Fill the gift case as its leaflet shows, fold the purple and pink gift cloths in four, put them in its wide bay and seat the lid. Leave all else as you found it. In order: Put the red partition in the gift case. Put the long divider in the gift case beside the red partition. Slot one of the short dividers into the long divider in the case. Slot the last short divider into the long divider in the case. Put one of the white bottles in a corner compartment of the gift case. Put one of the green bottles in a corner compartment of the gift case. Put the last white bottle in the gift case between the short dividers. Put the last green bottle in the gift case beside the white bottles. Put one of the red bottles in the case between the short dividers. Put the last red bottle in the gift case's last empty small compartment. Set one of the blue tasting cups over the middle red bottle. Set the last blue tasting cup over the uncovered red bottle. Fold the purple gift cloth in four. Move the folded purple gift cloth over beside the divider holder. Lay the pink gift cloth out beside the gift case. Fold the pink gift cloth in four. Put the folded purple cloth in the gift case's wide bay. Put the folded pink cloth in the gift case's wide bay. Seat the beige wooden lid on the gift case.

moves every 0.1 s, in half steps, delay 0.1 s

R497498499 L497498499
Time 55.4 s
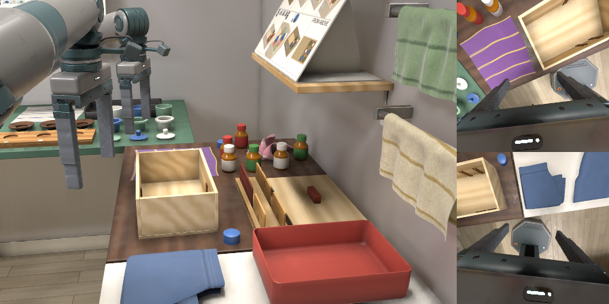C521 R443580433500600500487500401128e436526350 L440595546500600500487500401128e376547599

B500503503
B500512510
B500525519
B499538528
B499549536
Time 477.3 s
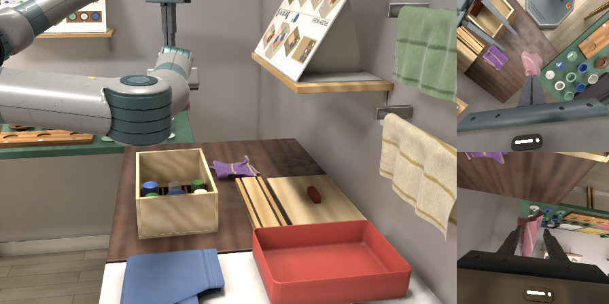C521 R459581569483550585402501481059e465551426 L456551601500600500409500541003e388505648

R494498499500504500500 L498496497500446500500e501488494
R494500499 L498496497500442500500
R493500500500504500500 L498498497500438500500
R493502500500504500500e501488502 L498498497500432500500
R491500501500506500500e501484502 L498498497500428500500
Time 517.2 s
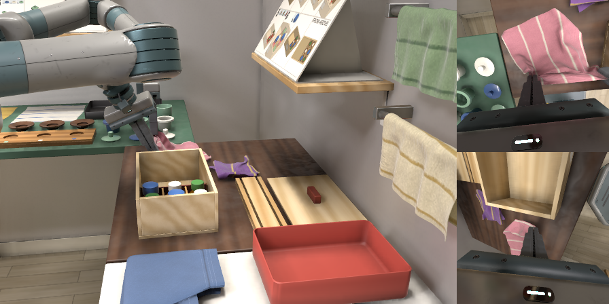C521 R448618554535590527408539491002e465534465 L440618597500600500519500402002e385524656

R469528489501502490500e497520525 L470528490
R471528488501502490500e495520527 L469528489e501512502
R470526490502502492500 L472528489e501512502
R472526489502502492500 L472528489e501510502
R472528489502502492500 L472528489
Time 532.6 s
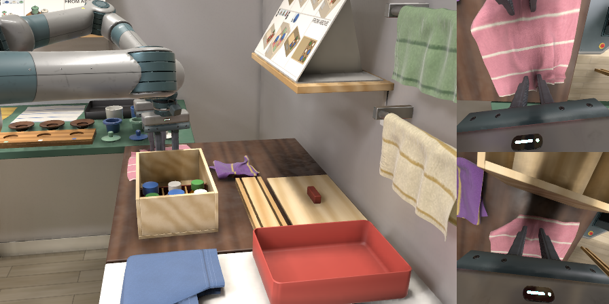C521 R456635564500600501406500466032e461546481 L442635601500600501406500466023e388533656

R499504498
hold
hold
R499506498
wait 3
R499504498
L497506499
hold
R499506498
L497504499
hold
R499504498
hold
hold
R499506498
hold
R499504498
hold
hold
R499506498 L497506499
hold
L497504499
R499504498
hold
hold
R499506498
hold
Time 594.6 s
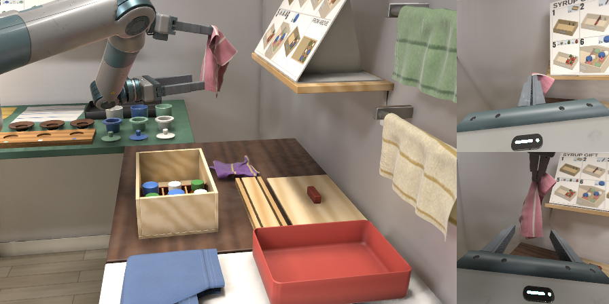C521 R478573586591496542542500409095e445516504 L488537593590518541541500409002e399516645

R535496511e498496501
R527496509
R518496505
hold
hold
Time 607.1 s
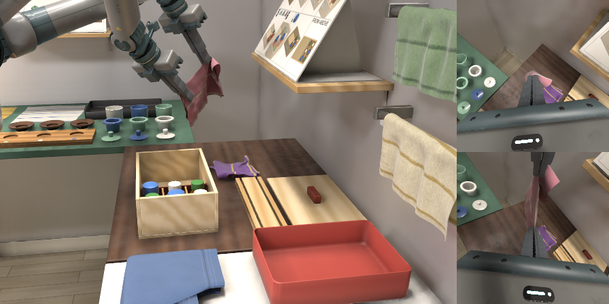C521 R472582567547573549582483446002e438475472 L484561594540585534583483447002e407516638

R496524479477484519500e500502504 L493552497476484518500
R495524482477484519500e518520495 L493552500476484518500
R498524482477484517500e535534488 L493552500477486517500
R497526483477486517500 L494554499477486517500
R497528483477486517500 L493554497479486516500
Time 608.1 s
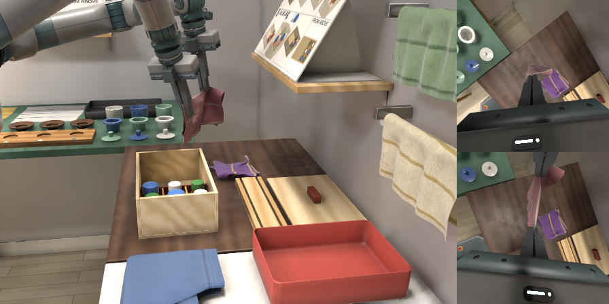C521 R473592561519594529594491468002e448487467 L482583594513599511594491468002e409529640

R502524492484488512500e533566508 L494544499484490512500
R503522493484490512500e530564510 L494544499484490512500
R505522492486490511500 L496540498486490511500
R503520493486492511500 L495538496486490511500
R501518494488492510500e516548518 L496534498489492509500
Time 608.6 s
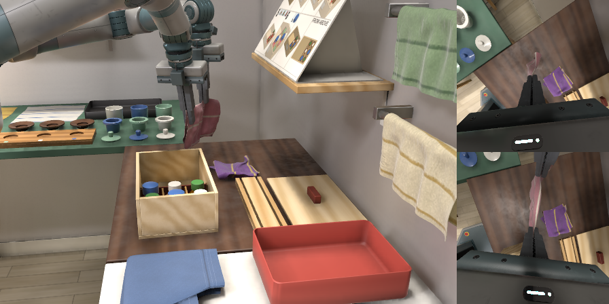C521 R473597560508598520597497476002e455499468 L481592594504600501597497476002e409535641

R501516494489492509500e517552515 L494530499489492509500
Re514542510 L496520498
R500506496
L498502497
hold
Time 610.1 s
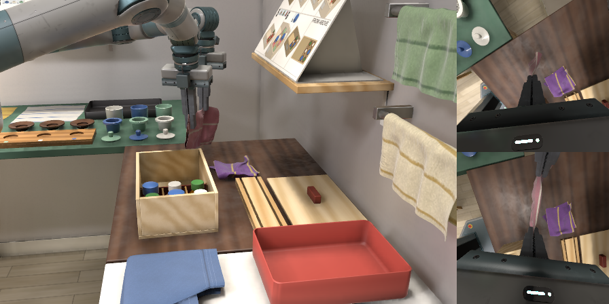C521 R474600560503599514598500480002e457507470 L481597594499600495598500480002e409539641

hold
hold
hold
R496502498 L496500498
R496506498499500498500 L493506497499500498500
R492514498 L492514498
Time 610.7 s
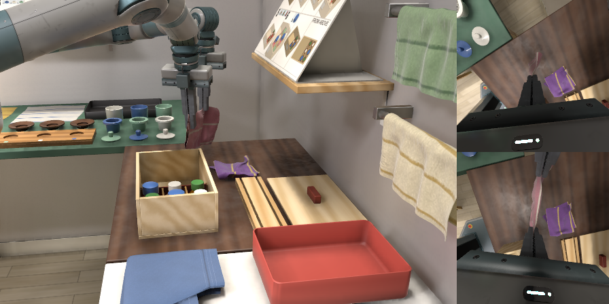C521 R474600560503599514598500480002e457507470 L481597594499600495598500480002e409539641

R489520497 L489522497
R486526497499500498500 L486528497498500497500
R488530496498500497500 L485532498500500496500
R486532497 L483534499
R485530498500500496500 L482532497500500496500
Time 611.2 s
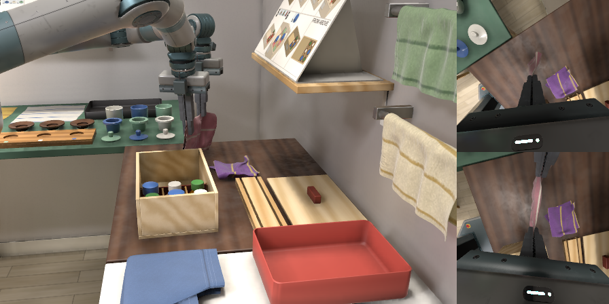C521 R472605560504599513598498479002e458508471 L479602594501600494598498480002e407542643

R480528498498500494500 L477530498498500494500e478512518
R477524498498502494500e499506513 L475524497497500492500e473512522
R472520496499502491500e491490520 L470520498497498492500
R470516498499502491500 L467516497496498490500
R469514496498500489500 L466516498498498489500
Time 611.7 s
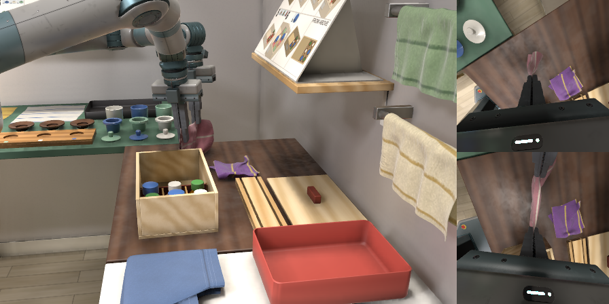C521 R468611560509599512598494479002e457509474 L475608594505600493598493480002e402545647

R467514497498500489500 L466516498498500489500
R467514497498500489500 L466516498498500489500
R467514497498502489500 L466516498498500489500
R469514496498502489500 L466518498498500489500
R469514496498502489500 L466516498498498489500
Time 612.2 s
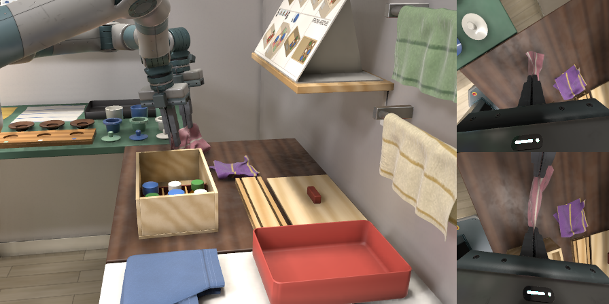C521 R462614560516598511597487478002e454504478 L468612594513599492597486480002e394548653

R467514497497502488500 L467516497497498488500
R470514498497502488500 L467516497497498488500
R470516498497502488500 L467518497497500488500
R470516498497502488500e483500537 L467518500497500488500
R469516496497502488500e488508534 L467518497497500488500
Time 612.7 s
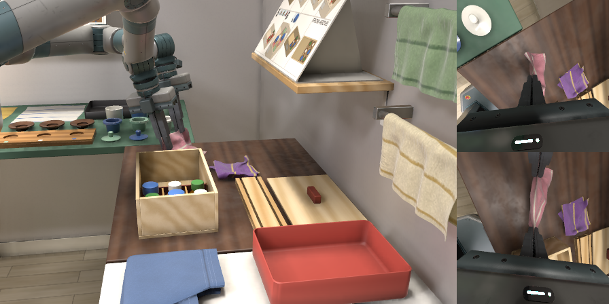C521 R456617560524597508595479477002e450501485 L462616594521597490596477482002e386551657

R470516498499502487500e491514531 L468518499497500488500
R470516498499502487500e495520529 L470518498497500488500
R471518499498500485500e495524529 L468520499497500488500
R472518496498502485500e496528531 L470522498498498485500
R473520498498502485500e494530535 L470522498498498485500
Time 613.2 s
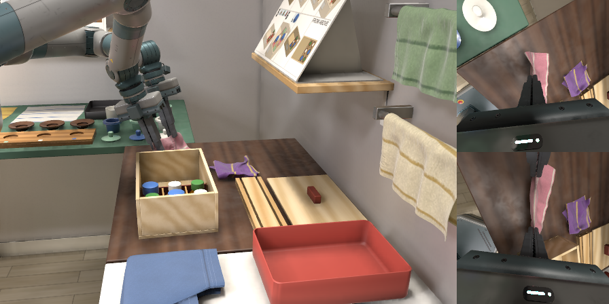C521 R451621560533594506592469477002e448503491 L456620594529595488593469482002e377553661

R472520496499502487500e496532531 L470522498498498485500
R473520498497502488500e494534535 L472520496497500488500
R472520496497502488500e495538534 L470522498497500488500
R473520498496502486500e495538534 L473520498497500488500
R473520498498502485500e494540535 L470522498498500485500
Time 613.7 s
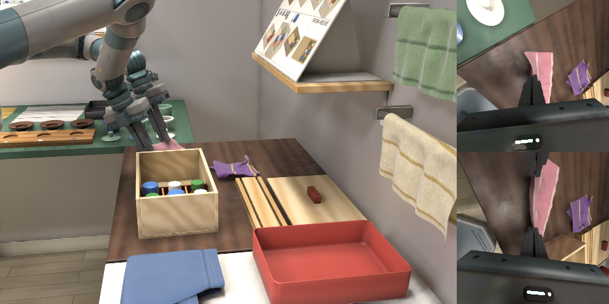C521 R446625559541591504589461476002e447509498 L450625594538592487590460484002e368556664

R473520498498502485500e494542532 L472522496498500485500
R475520497499502487500e491544534 L470522498499500487500
R473520498497502488500e493544530 L472522496497500488500
R473518495498500489500e498542523 L471520499
R473516498e498544520 L472518496498500494500
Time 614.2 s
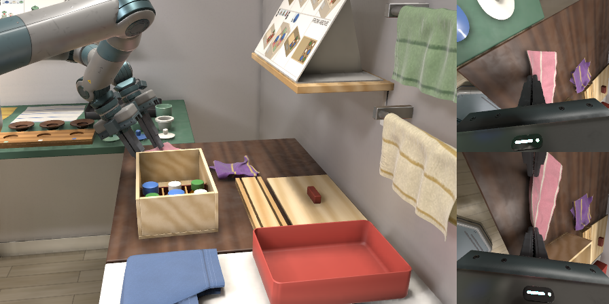C521 R441630559549587502584452476002e445516504 L445629594546588485586452485002e359559667

R477512498500500496500e505540508 L476514499
R483508499e508536502 L482510497
R489504497e510526496
Re507516496 L494500499
hold
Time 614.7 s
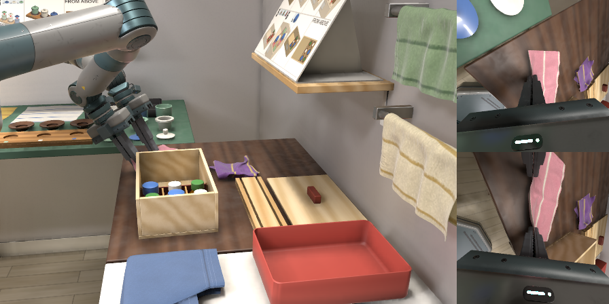C521 R437632559552586501583450476002e446524506 L441632594548587485585450485002e354559667

hold
hold
hold
R503496498500500500508e506506494 L501496497500500500510
R507492496500500500522e511514488 L505496497500500500514
R513490494e518518479 L507494496
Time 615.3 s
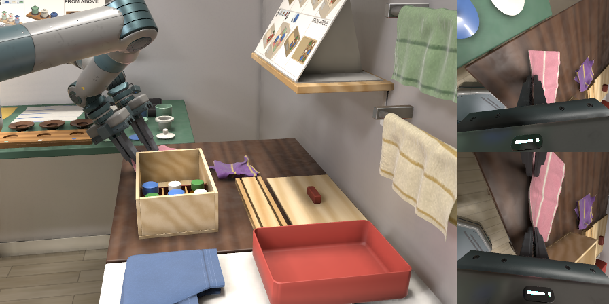C521 R437632559552586501583450476011e446525506 L441632594548587485585450485012e354560667

R515490493500500500514e522522474 L510492496500500500509
R515490493e520524476 L510492496
R515490493500500500506e518520477 L510490496500498500509
R507488496501500502500e513514483 L510490496
R499486498502500503500 L508492495
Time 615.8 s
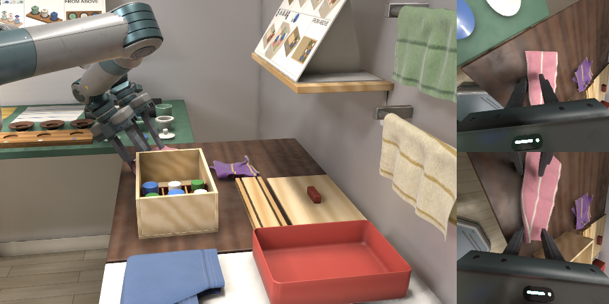C521 R440630559551586501584450476044e450528501 L443631594548587485586450485034e356559667

R487486501502500506500 L502490496501500502500
R479486504503500508500 L494490499502502503500
R473486505501498509500 L486488500503502508500
R471484506502498511500 L479488501502502511503
R471484506502498511500 L477486501503500512500
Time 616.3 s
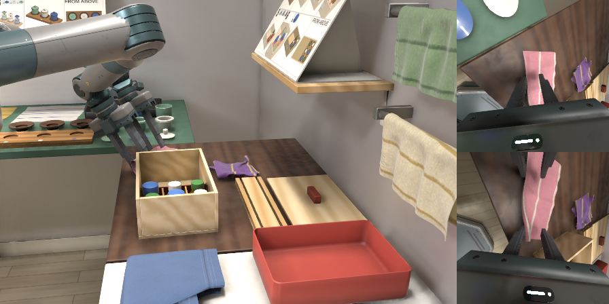C521 R438628559548588502586454476044e451528499 L443630594546588486586452485034e357559667

R470486505504498510500 L475488502503500512500
R470486505504498510500 L475488502503500512500
R470486505504498510500 L475488502503500512500
R473486505502500511500 L478488502503500512500
R475488506501500509500 L481490500502500511500
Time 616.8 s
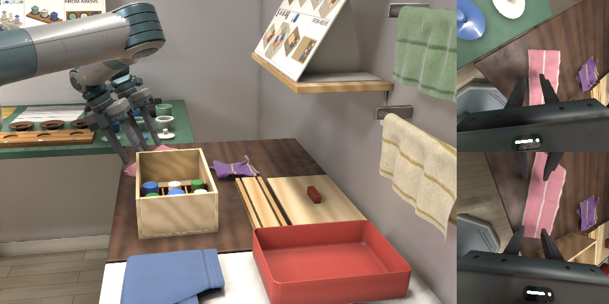C521 R432625561542591504589460476044e452527498 L439628595539591487590459484037e358557667

L488492500
R491494501 L493494500
hold
hold
hold
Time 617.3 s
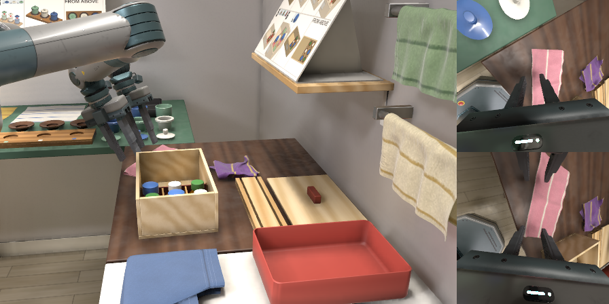C521 R429624562538592505590464476044e452527498 L436626595534593488592464483037e358556667

hold
R500494496501500502500 L499496498501502502500
R502488492 L501494497501504502503
R506476487502502503500 L501490497503508505500
R512464481502506506503 L501488497506512506505
R517448475503508508500 L502482499507516507500
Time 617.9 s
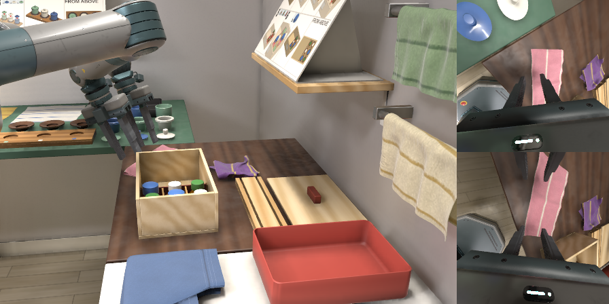C521 R430622561537593505591465475045e452526496 L437626595533594488592465481045e359555667

R522436467504510510500 L502478499508520509505e526482496
R525424461505510511500 L503474501509524511500
R529418456504512514500 L503474498510528512504
R532416449504514514500 L502476496510532512500
R535420443506516513504 L506480494509534511500
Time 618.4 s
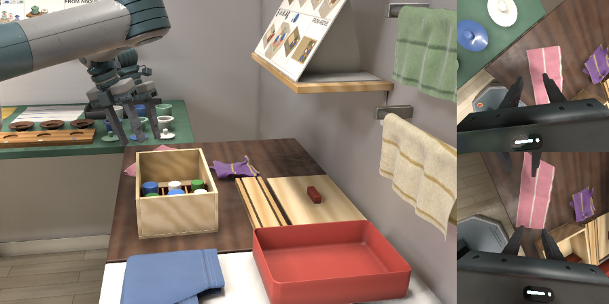C521 R435609554530595505591473468047e457519484 L437622596525596489590473465054e364552666

R538430433506518510500 L505484492510536508500
R543440426508520509500 L505488490509536506500
R547452416510522508500 L505494485509536506500
R550460407510524505504 L505500482508536505500
R555466399510524505500 L507502481507538503500
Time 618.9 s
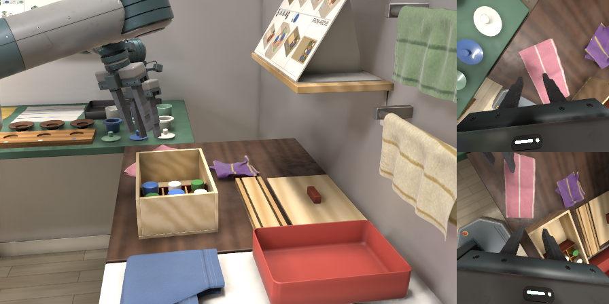C521 R443596541524597507588481455055e461513463 L438619594516598490580481443054e370551664

R555470397510524505500 L507502481507538503500
R556474394512526504500e498502357 L507502484506538501500
R556476394511526503504e491502359 L505502482507538503500
R556478394511526503500e484504361 L505504482506538501500
R555478392510526501503 L507504481506538501500
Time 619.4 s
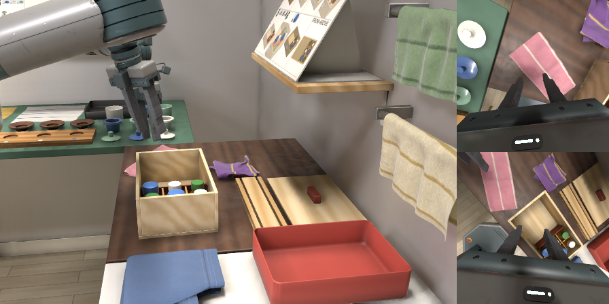C521 R454591520523597511579488440059e462512435 L440620591512599490562485423054e376551662

R557482391510526501500 L507504481506538501500e532494487
R556484389511526498503 L507502481507538503500e537492484
R556490389510526496500 L508502483507538503500
R554494388508526495504 L507502481507538503500
R553498389507526493500 L507504484506538501500
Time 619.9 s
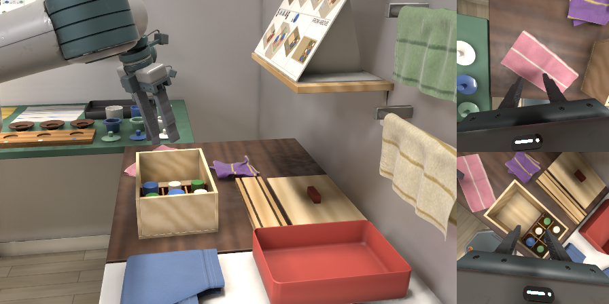C521 R466588499526596514567493426069e456515408 L442621587508599491540489409054e382550659

R554500388508526490504e448528388 L507504484506538501500
R553502386508526490500e442528390 L507504484506538501500
R553502386508526490504e438528395 L507504484507538503500
R552502387508526490500 L507504484507538503500
R552502387508526490503 L507502484506538501500
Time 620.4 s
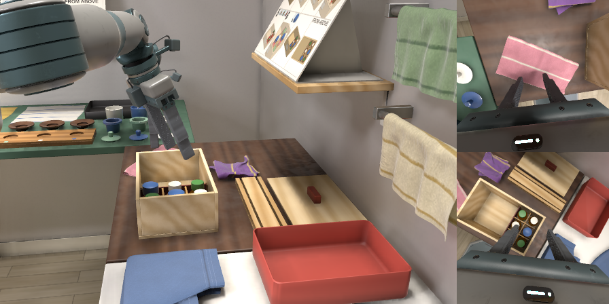C521 R476588477533593514553494415077e445520385 L443623584504600494515493401054e388550656

R553502386508528490500 L507502484506536501500
R553502386508528490504 L507502484506536501500
R553502386508528490500 L507504484507536503500
R553502389506526491503e435530435 L507504484506538501500
R550502393506524491500e440526446 L506504487506536501500
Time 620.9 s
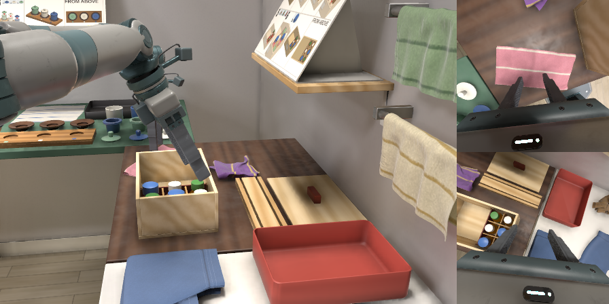C521 R487589454542590513536497407087e431528367 L445623581502600497490497401054e394550653

R546500400506522491500e445522454 L505504490504532502500
R538500414505520492500e451516460 L504502491504526502500
R532500430505516492503 L503502493503520501500
R523498450503512493500 L501500494503514501500
R515498467502508496500 L501500497502510499500
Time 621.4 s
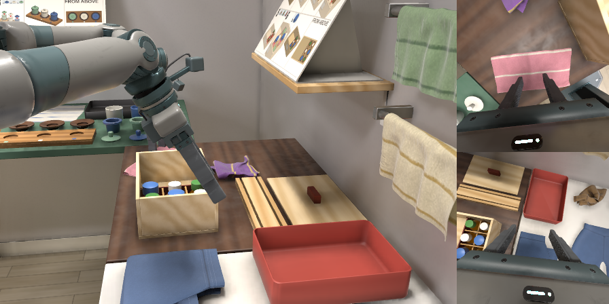C521 R496590436548587511523499403090e419532357 L446624579500600499470499405054e398550650

R507498481
hold
hold
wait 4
R496498505 L499498503
hold
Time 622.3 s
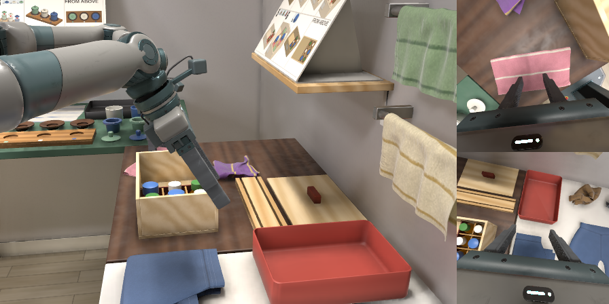C521 R497590433549587510520500402090e417533355 L446625579500600500467500406054e399550649

hold
hold
hold
L498502501
L498506501
L499512503
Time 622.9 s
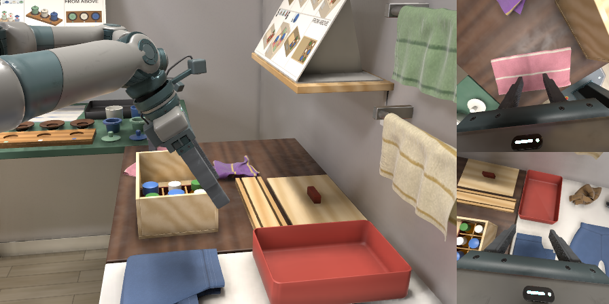C521 R497590433549587510520500402090e417533356 L447625579500600500467500406054e399550649

L499516503500500500503
L501522502
L501528502
L501528502501500502500
L501526502
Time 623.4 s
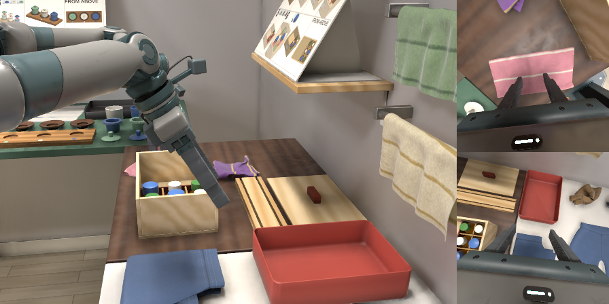C521 R497590433549587510520500402090e417533356 L447629579500600500467500406057e399553649

L501518502
L500514500
hold
hold
hold
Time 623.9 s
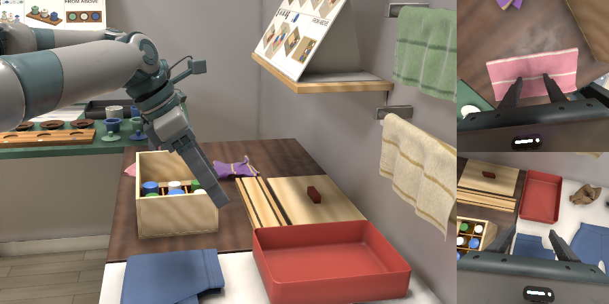C521 R497590433549587510520500402090e417533356 L448632579499600500467500406057e400555648

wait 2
L498502501
L498510501
L498518501
L498522501
L498520501
L498516501500500500497
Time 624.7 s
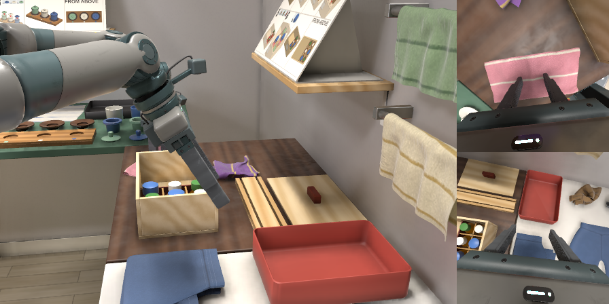C521 R497590433549587510520500402090e417533356 L448635579499600500467500406057e400556648

L498514501500500500496
L497510502
L497508502500500500503
hold
hold
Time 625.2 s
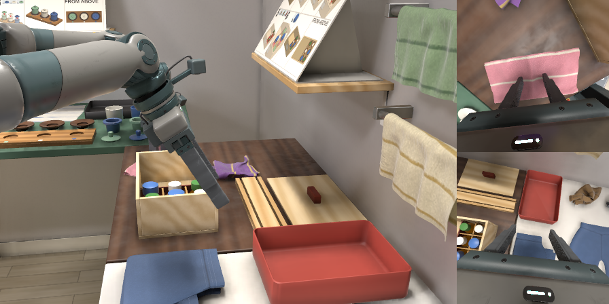C521 R497590433549587510520500402090e417533356 L448635579500600500467500406056e399556648

hold
L497506502
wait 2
L497506502500500500497
hold
L497508502500500500497
hold
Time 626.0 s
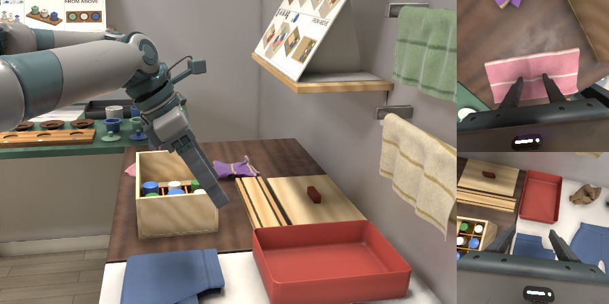C521 R497590433549587510520500402090e417533356 L448635579500600500467500406050e399556648

L497508502500500500497
L497506502
L497506502501500502497
hold
L497508502501500502497
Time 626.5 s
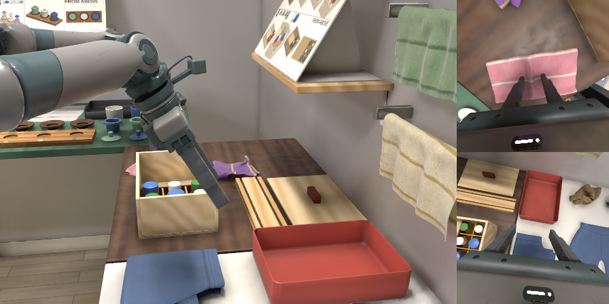C521 R497590433549587510520500402090e417533356 L448635579500600500467500406045e399556648

L497508502500500500500
hold
L497506502
L497506502500500500497
hold
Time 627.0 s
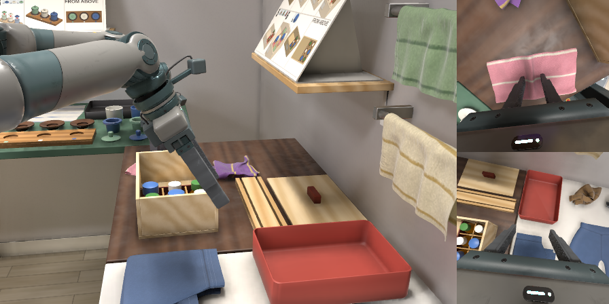C521 R497590433549587510520500402090e417533356 L448635579500600500467500406039e399556648

L497508502500500500497
hold
L497506502500500500497
hold
L497508502501500502497
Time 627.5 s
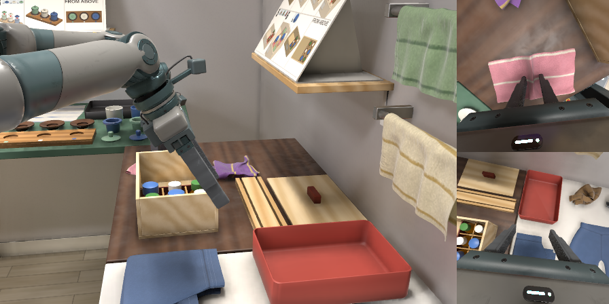C521 R497590433549587510520500402090e417533356 L448635579500600500467500406034e399556648

hold
hold
L497506502
L497506502500500500497
hold
